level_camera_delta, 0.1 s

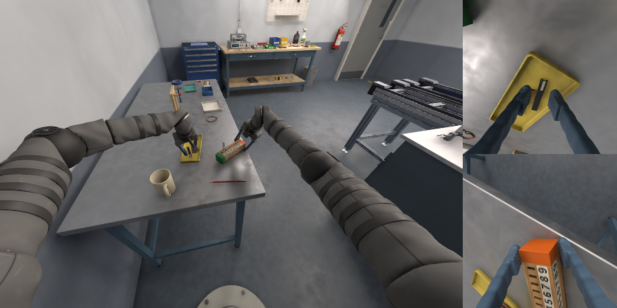R 57 550 682, -31 89 32, 63 45 -64, 58. L -218 535 604, -11 93 34, -89 6 -44, 29. Camera 583, 0 68 73, 100 0 0

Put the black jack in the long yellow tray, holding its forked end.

R500503500500500500495 L508480500497483484510
